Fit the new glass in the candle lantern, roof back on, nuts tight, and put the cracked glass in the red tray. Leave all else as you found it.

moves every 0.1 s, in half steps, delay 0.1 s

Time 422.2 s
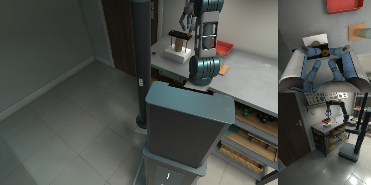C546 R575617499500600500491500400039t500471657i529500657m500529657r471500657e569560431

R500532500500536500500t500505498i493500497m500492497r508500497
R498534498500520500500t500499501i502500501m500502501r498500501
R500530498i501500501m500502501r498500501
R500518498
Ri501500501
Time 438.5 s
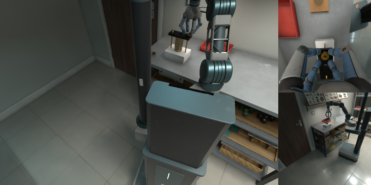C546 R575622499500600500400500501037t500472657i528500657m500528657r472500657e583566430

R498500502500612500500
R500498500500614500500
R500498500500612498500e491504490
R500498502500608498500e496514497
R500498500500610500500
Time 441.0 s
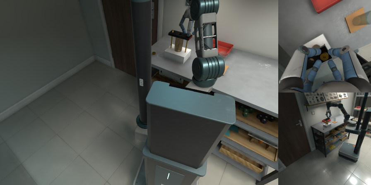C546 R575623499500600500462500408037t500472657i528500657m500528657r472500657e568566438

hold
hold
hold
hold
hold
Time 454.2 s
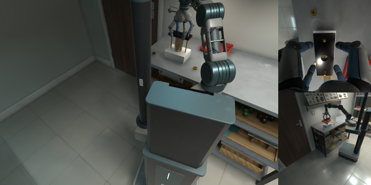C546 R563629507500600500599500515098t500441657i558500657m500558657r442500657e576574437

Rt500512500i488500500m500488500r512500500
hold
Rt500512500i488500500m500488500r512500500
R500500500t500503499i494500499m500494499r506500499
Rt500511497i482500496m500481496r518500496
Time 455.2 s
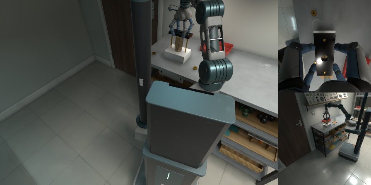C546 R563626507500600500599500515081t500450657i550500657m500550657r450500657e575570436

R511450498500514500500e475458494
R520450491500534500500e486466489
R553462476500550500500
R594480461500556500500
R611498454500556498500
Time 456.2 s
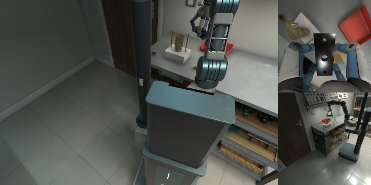C546 R596622494500600500580500440081t500450657i550500657m500550657r450500657e582559424

R519612493500556498500
R513618494500558498500e501506516
R513620494500558500500e502510527
R511620494500556500500e507516534
R509608493500548500500
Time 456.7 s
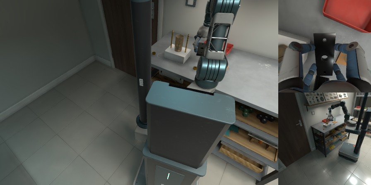C546 R601653492500600499539499408081t500450657i550500657m500550657r450500657e585561426

R509588495502538498500
R504564499502524498500
R502542498
R500520500
R500506500
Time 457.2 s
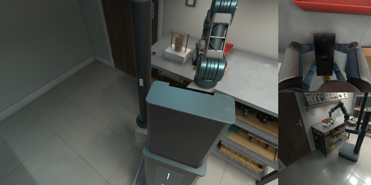C546 R603672491500600500515500401081t500450657i550500657m500550657r450500657e587565434

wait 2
R500500500t500513498i479500495m500478495r521500495
Rt500504499i494500499m500494499r506500499
Rt500499500i501500500m500501500r499500500
Rt500497500i503500500m500503500r497500500
Rt500495500i505500500m500505500r495500500
Rt500489500i511500500m500511500r489500500
Rt500488500i512500500m500511500r488500500
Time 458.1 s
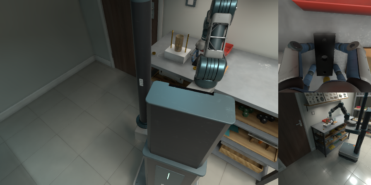C546 R603672491500600500515500401090t500445657i554500657m500554657r446500657e587566434

Rt500494500i507500500m500507500r493500500
Ri501500500m500501500r498500500
Rt500502500r501500500
R500492500
R498462500
R496430501504498499500
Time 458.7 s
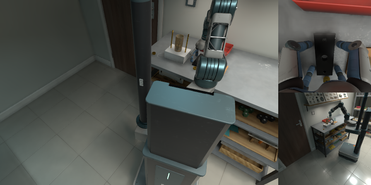C546 R603671491500600500515500401105t500438657i562500657m500562658r438500657e587565434

R491404503519486495500
R486392502534474492500
R484384501540470491500
R484384501542468491500e490472381
R481384505544466489500e495482384
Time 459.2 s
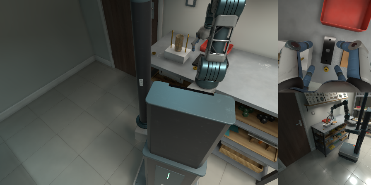C546 R599644493504597525534522409104t500438657i562500657m500562658r438500657e582556414

R481384503544468489500
R477394506544468491500
R470410511542466491500
R461432516535460496500
R448454522531454499500
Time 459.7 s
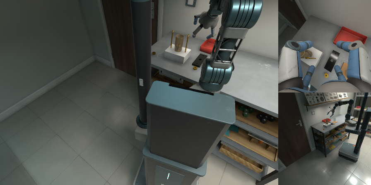C546 R593616495499579562561549438104t500438657i562500657m500562658r438500657e581554387

R438478528526450500500
R430494531524448502500
R426500532524448502500
R427502534524448502500
R425504536524448502500
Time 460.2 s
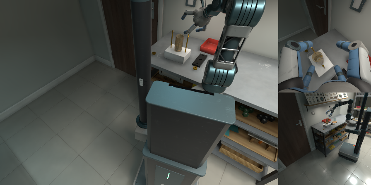C546 R574611503468563571580558484104t500438657i562500657m500562658r438500657e584553389

R432504533522452502500
R460504520514470502500
R487502506
hold
hold
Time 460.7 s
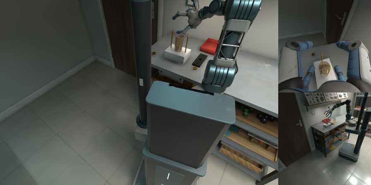C546 R563611508449554567580559513104t500438657i562500657m500562658r438500657e588555401

hold
hold
R500532500
R500562502
R502576502
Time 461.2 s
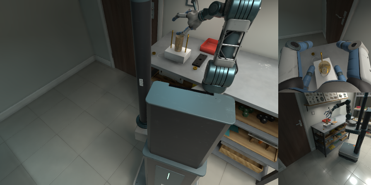C546 R563615508449554567580559513104t500438657i562500657m500562658r438500657e589555401

R502576500
R500576498
R500576498
R500570500
R500562500
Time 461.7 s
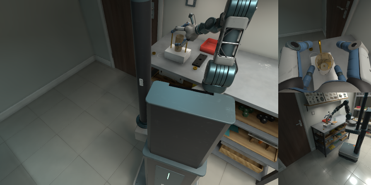C546 R563635508449554567579559513104t500438657i562500657m500562658r438500657e592558410

R500538500
hold
R500500498
hold
hold
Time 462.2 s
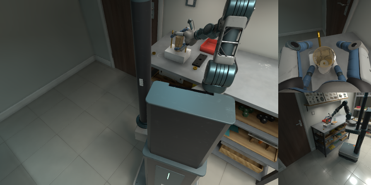C546 R563642508449554567579559513104t500438657i562500657m500562658r438500657e593560415

Rt500512500i488500500m500488500r512500500
hold
Rt500512500i488500500m500488500r512500500
Rt500512500i488500500m500488500r512500500
Rt500511501i488500500m500488500r503500500
Rt500511500i488500500m500500499r498500500
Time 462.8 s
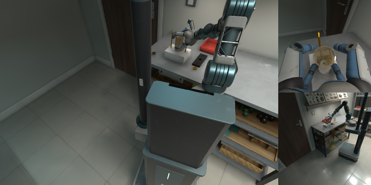C546 R563642508449554567580559513077t500453657i549500658m500549658r450500658e593560415

Rt500511500i488500500m500501499
Rt500500499i498500499m500493498r508500499
Rt500501499i496500498m500484497r513500498
Rt500502498i494501497m500483497r514500498
R500488500t500504498i493501497m500486497r511500498
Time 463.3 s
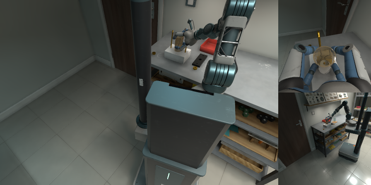C546 R563642508449554567580559513067t500461657i539500657m500547657r451500658e593560415

R500466500i494501498m500488498
R500438502500500500500i495501499
R500414500i496501499r512501498e488484451
R498398500t500502500i496501499r512501498e489484447
R500390498i495501499r512501498
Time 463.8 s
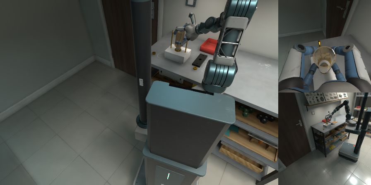C546 R563631508449555566580559513065t500462656i537500656m500546658r451500658e591557409

R502390500i495502499r511501498
R510396504i496502499r511501498
R533424510500512500500i496502499r511501498
R566470517500534500500i496502499r511502498
R590508521502550500500i496502499r511502498
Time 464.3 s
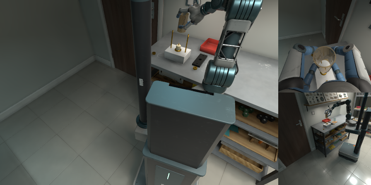C546 R566605509451555568580559510065t500462656i537500656m500546658r451500658e588554399

R604528524502556500500i496502499r511502498
R611538525500554500500i495502499m501488498r511502498
R611546527500552500500i495503499m501488498r511502498
R609550527500548498500i495503498m501488497r511502497
R607552524500546498500i495503499m501488497r511502498
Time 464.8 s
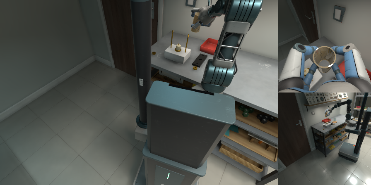C546 R593611516486554583576560474065t500462656i537500656m500546658r451500658e586554397

R607554526500544498500i495503499m501488497r511502498
R607558526500544498500i496503499m501488497r511502498
R607558526500544498500i496503499m501488497r511502498
R605556526500544498500i496503499m501488497r511503498
R607556526500544498500t500501500i496503499m501488497r511503498
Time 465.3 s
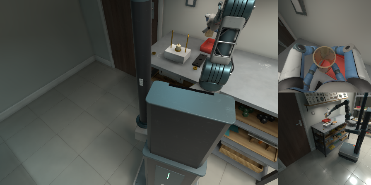C546 R622625523519554582560560446065t500462656i537500656m500546658r451500658e588556410

R605556526498544498500i496503499m501488497r511503498
R582544520498534498500i496503499m501488497r511503498
R541522509500518498500i496503499m501488498r511503498
Ri496503499m501488498r511503498
R500500498i496503499m501488498r511503498
